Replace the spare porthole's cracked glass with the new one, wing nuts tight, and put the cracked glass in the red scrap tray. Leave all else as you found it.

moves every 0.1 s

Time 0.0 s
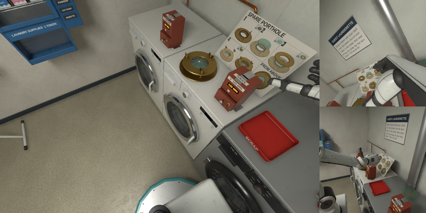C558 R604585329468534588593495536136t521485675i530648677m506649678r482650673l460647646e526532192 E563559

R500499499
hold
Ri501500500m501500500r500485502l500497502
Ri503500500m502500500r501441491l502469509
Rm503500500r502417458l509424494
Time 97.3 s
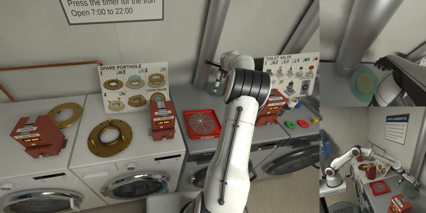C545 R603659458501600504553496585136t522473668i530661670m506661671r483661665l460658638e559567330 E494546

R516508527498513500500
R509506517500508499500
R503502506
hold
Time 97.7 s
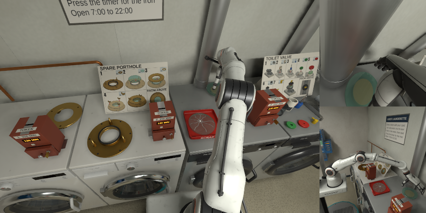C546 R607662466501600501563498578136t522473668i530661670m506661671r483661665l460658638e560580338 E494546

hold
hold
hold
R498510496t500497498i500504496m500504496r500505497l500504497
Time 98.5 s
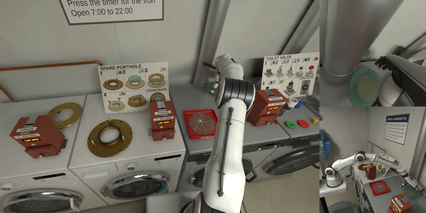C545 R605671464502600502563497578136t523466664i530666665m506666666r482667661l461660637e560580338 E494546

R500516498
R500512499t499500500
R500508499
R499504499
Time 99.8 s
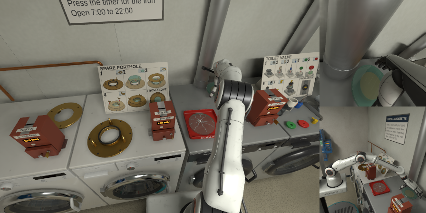C545 R606677464502600502563497578136t522467664i530666665m506667666r482667661l461660637e560582339 E494546

R500499499
hold
Rt500505503i500495504m500494504r500495504l499494505
Rt500511508i500489508m500489508r500489508l499488508
Rt500512507i500488508m500488508r500488508l499487509
Rt500509505i500487508m500488507r500488507l500489507
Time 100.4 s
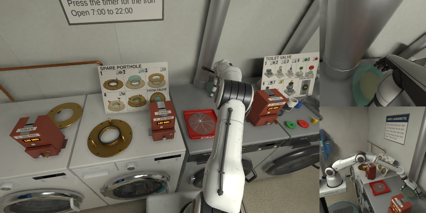C545 R606677464502600502563497578136t521477672i530656673m506655675r483655670l461645647e560582339 E494546

Rt500508504i500488506m500488504r500488504
Rt500504501i499498500m500500499r500496502l500504498
Rt500515503i499495500m500499498
Rt500525505i499491502m500497500
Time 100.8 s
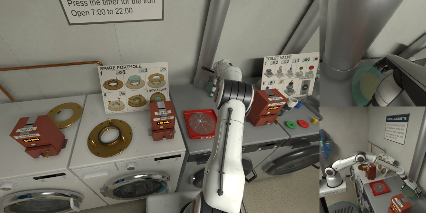C545 R606677464502600503563497578136t521481673i530655674m506654675r482650672l461645647e560582339 E494546

Rt500525505i499487503m500494501
Rt500522504m500491502
Rt500521504i499485504
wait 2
R500497499
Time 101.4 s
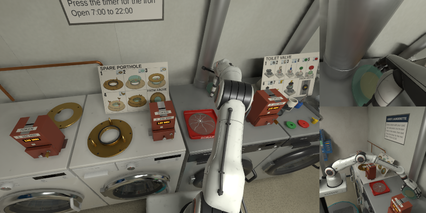C545 R606677464502600502563498578136t522482674i530655673m505655675r482650672l461646646e560582339 E494546

R500495499
R500491500
R500486500
R500480500t498519503m501489502
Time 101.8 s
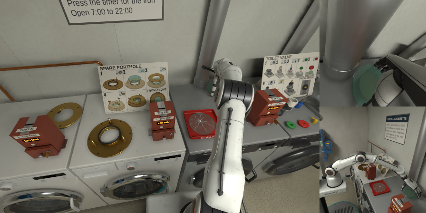C546 R605675464502600502563498578136t522483674i530656673m505656675r482650672l461646646e560581338 E494546

R500477499
R499474498
R499474499
R499482499
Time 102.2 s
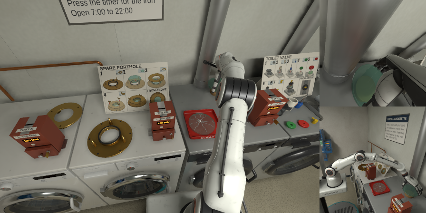C545 R606666464502600502563497578136t522483674i530656673m506656675r482650672l461646646e559577337 E494546

hold
hold
hold
R496484493500496500500
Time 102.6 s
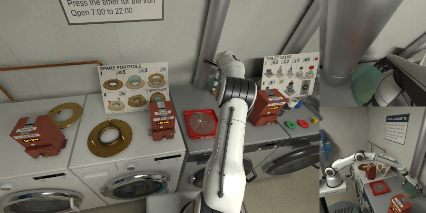C546 R606665464502600502563497578136t522483674i530656673m506656675r482650672l461646646e559577337 E494546

R491472486500492500500t497518503i500484505
R485460477501487499500
R479460470500483500500
R475462466499479500500
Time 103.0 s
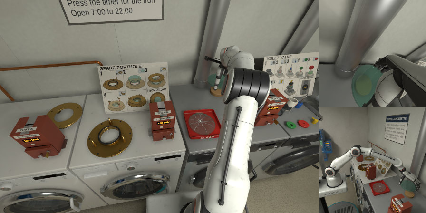C545 R600652455502600503547496588136t521483674i531656673m506656675r482650672l461646646e557562326 E494546

R474466464499477500500
R474468462499476501500
R475470463499476501500
R474471463499475501500
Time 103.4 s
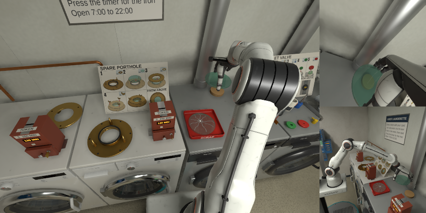C545 R589639440502600504514496599136t521483674i531656673m506656675r483650672l461646646e554548310 E494546

R472470461499474502500
R472471460498475502500
R471472460498476501500
R470472459498477501500t499517503i499484505
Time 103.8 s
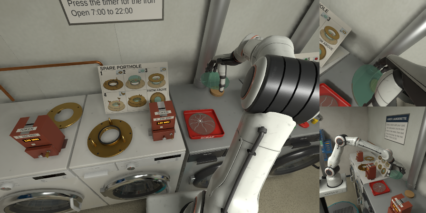C545 R577627424501600504476497597136t521483674i531656673m506656675r483650672l461646646e551540297 E494546

R471473459498480502500
R474477464498484502500
R479481471498489501500
R487488483498494501500
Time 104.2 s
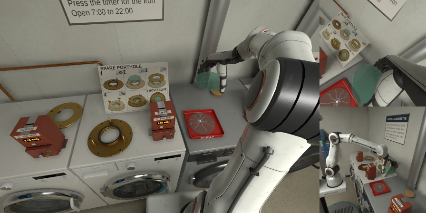C545 R567618409500600504454497588136t521483674i531656673m506655675r482650672l461646646e547536286 E494546

hold
hold
hold
hold
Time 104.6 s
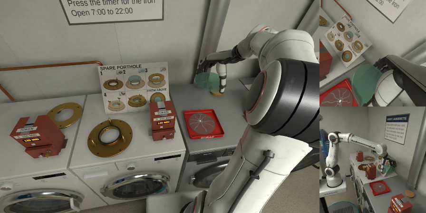C545 R565617408499600502452498588136t521483674i531655673m506655675r482650672l461646646e547535285 E494546

R500498498500500501500
B500501500
B500507500
R499497499t499516503 B499517500
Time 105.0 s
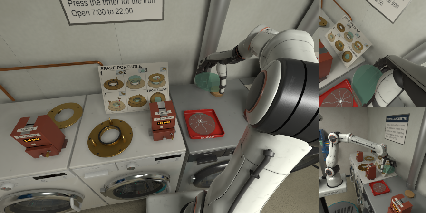C545 R565618407498600502452497588136t521483674i531655673m506655675r482650672l461646646e546536286 E494546

B499527500
B498537500
B498544500
B497552500
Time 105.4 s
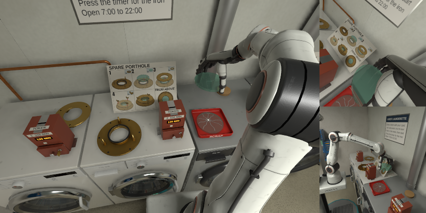C545 R565618407498600502452497588136t521482674i531655674m506655675r483650672l461646646e546536286 E494546

B497557500
B497562500
B498566500
B497569500
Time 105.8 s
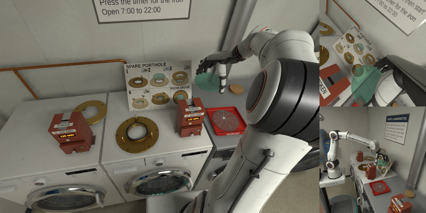C545 R565618408498600502452497588136t521482674i531655674m506655675r483650672l461646646e547536286 E494546

B497569500
B497569499
B497566499
B497561500
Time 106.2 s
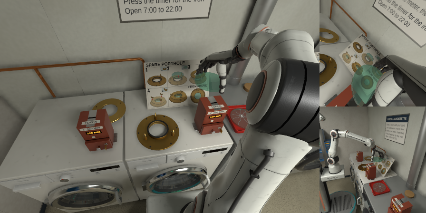C545 R565617408499600502452497588136t521482674i531655674m506655675r483650672l461646646e547535286 E494546

B497556501
Rt500516503i498484504 B498549500
B498543500
B499534500
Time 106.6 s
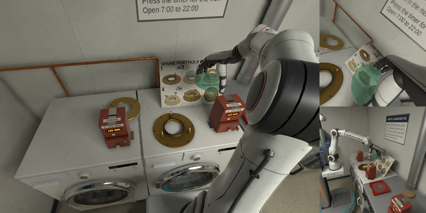C545 R565617408499600502452497588136t522482674i530655673m506655675r483650672l461646646e548535286 E494546

B499525500
B499515500
hold
hold
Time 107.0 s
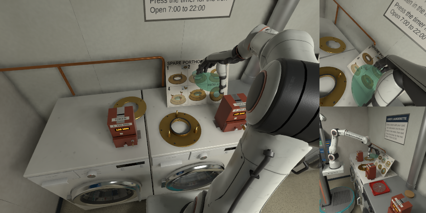C545 R565617408499600502452498588136t522482674i530655673m506655675r483650672l461646646e548535286 E494546

hold
hold
hold
R492505493501495500500
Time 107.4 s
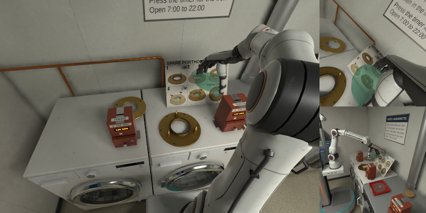C545 R565618408499600502452497588136t522482674i530655673m506655675r483650672l461646646e547536286 E494546

R484513486501490500500t497516503
R476521480502484499500
R472525477504478499500
R472527476504474499500
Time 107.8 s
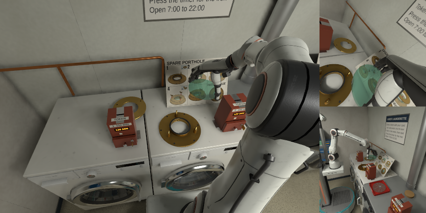C545 R556627400499600506433495574136t521482673i530655673m506655675r483650672l461646646e546535284 E494546

R473527477503473499500
R473526478501472499500
R473527479499471499500
R473528479497471499500
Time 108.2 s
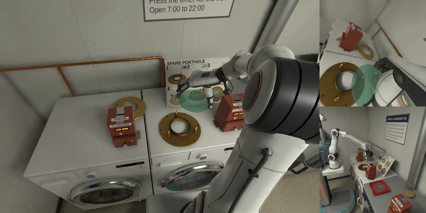C545 R544639391498600509408495539136t521482673i530654673m506655675r483650672l461646646e546536288 E494546

R474529480496472499500
R474530480495473500500
R476531482495476500500
R480530484496481500500
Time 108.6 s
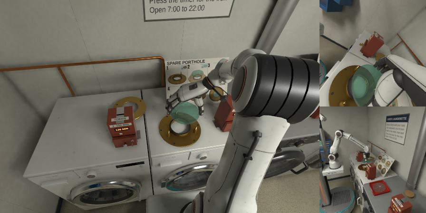C545 R533653383498600503400498500136t521482673i530654673m506655675r483650672l461646646e546540298 E494546

R486523489497488500500
R493511493498494500500
R498501497
R501497499500500501500i500484505m500489502
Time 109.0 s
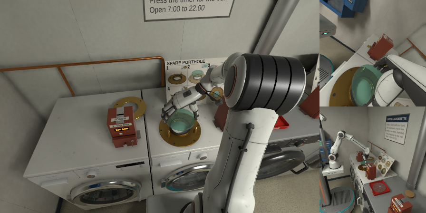C545 R529660380498600500401498488136t521482673i530654673m506655675r483650672l461646646e546542303 E494546

hold
hold
hold
hold
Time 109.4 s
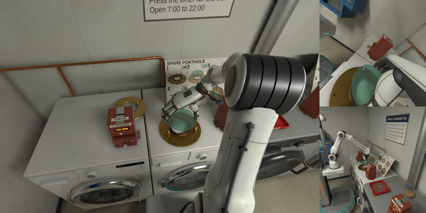C545 R530660380497600500401497488136t521482673i531654674m506654675r483650672l461646646e546542303 E494546

R501507500
R502517501
R502520500
R501516499
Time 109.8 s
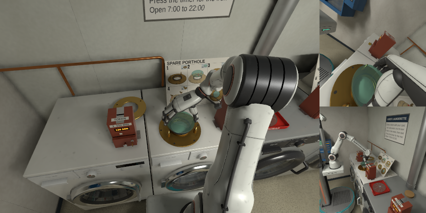C545 R530667380497600499401497488136t521482673i531654674m506654675r483650672l461646646e547544307 E494546

R500514498
R500513499
R500510499
R501507499
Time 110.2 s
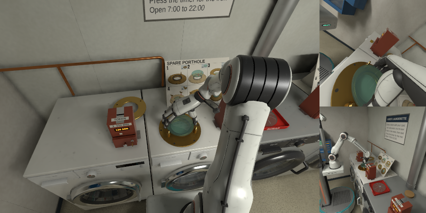C545 R530674380497600499401497488136t521482673i531654674m506654675r483650672l461646646e547546310 E494546

R500505499
R500504499
hold
hold
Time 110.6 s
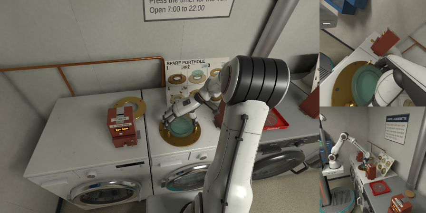C545 R530675380496600500401496488136t521481673i531654674m506654675r483650672l461646646e548547311 E494546

R500502499t499512502i499488503m500492501
Rt500504501i500496501m500497500l500501500
R500502499t500499500i500501500m500501500r500501500
R500503498t500498499i500501500m500501500r500502499
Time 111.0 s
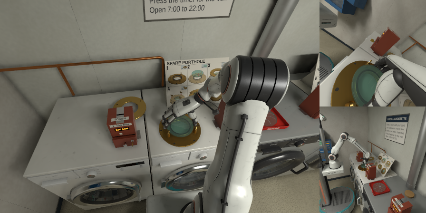C545 R530676380497600500401497488136t521479673i531657673m506656675r482651672l461646646e548547311 E494546

Rt500499499i500501499m500501499r500503499l500502499
Rt500499498i500501498m500502498r500503498l500503499
R500496499t500493496i500505496m500505496r500507496l500506496
R500492499t500489493i500511492m500510493r500507494l501511492
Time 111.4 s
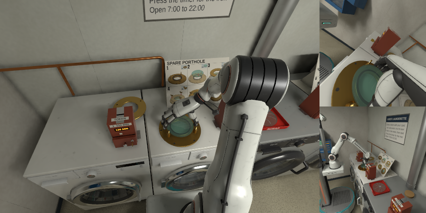C545 R530676380497600500401497488136t521474669i531660670m506660671r482657669l461650644e548547311 E494546

R500483499t501487493i499511492m500511492r500512491l500516487
R500474499t502492495i499506495r500512491
R500464499t500497498l498508493
R501463499m500500499r500504498l499505496
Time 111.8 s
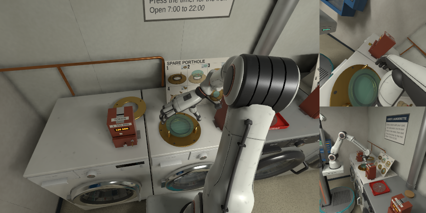C545 R530664380497600500401497488136t522464664i530668663m506670665r482669659l461662635e547544306 E494546

R501475499l499505496
R500491499
hold
hold
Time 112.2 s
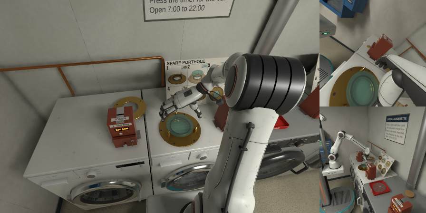C545 R530660380497600500401497488136t522465664i530668663m506669664r482670659l460665632e546542303 E494546

hold
hold
R501499499
R501500499
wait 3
Ri500499501
Rt500504503i501495505m501497503r500488504l500499501
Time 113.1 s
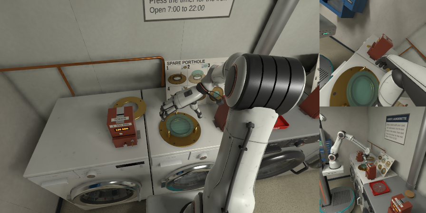C545 R530660380497600500401497488136t521464664i530668663m506669664r482670659l460665632e546542303 E494546

Rt500511507i503489509m502491507r500440504l501471516
Rt497518510i503482512m503485511r502399470l506420512
Rt500516508i502486508m502484510r503411436l509399472
Rt505509504i501491504r505457437l508430436
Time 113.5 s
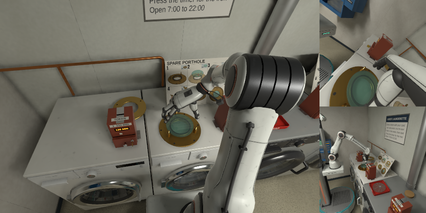C545 R530660380497600500401497488136t519481674i533652676m508654675r484566628l465580641e546542303 E494546

Rt502503501l504475448
Rl500499477
Rt498500500r500500497l501501494
Rt499502501i500498501m500499500r500500498l501501496
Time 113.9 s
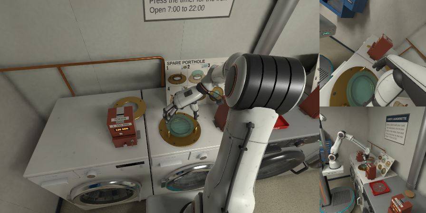C545 R530660380497600500401497488136t522484675i534649677m509649678r486557595l469555587e546542303 E494546

R493496502499504499500t500514502i500489501m500493500
R481491506498511498500t500518501i500484501m500488500
R467488509498519498500t500514501i500488500m500487500
R457489512499526499500t499511500i500490500m500487500
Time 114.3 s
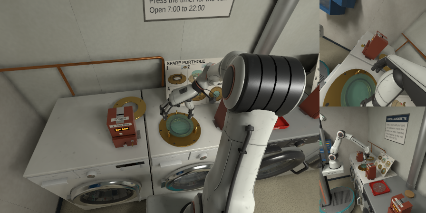C545 R523657383500600497400500504113t522502677i533633678m508637678r486557594l469556585e543541301 E494546

R455491513500530500500t500512500i500488500m500488500
R457494512500532502500t500512500i500488500m500488500
R461496511500532504500t500511500i500489500m501488500
R464497511499532506500t500510500i500488500m501488500
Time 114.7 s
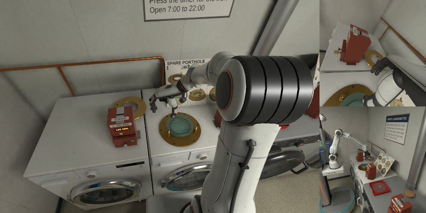C545 R504655388497600494413500549083t521516677i533619678m509621678r486557594l469556585e538537292 E494546

R466497511496532507500t500509500i500488500m500488500
R467498511493531507500t500509500i500488500m500488500
R470499510491528506500t500509500i500490500m500488500
R473499510490526505500t500508500i500495500m500495500
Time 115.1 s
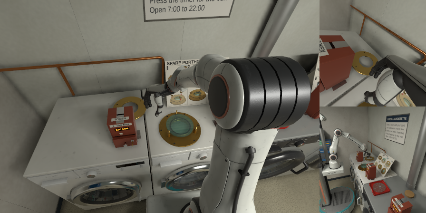C545 R489655393485598487443502582055t521527677i533603678m509605678r486557594l469556585e534536291 E494546

R476499509490523504500t500502500i500497500m500495500
R478499508489521503500t500503500
R479500508488520502500t500506499i500495499m500496499r500500498l501500499
R479501508487520502500t500501500i500499500m499500500r501500500l501500500
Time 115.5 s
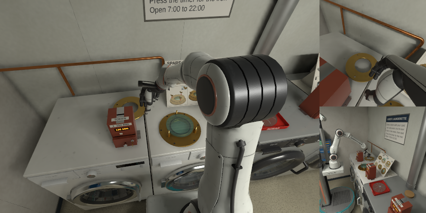C545 R479655396475594476472517594045t521533677i533599678m509600677r486557593l470556584e530538295 E494546

R479501508486520501500t500499500i500501500m500500501r500500501
R479500508485520500500t500498500r500500501
R476501509483522498500
R473502510481523497500
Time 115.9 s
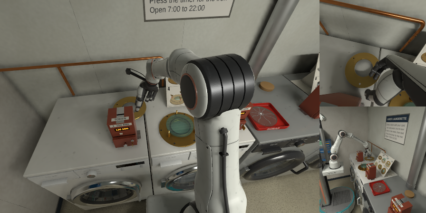C545 R468655399466587463502540592046t521533676i533600678m509600678r486557594l470556585e524543303 E494546

R471503510480524496500
R470504511480524495500
R467505511480524494500
R466507511482523494500
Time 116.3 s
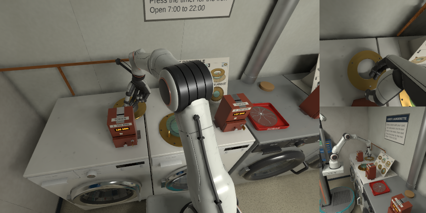C545 R455657404457577453536562569046t521533676i533600678m509600678r486557594l470556585e514555317 E494546

R467509510485521494500
R471511508488517496500
R481508504493511498500
R493503501497504500500
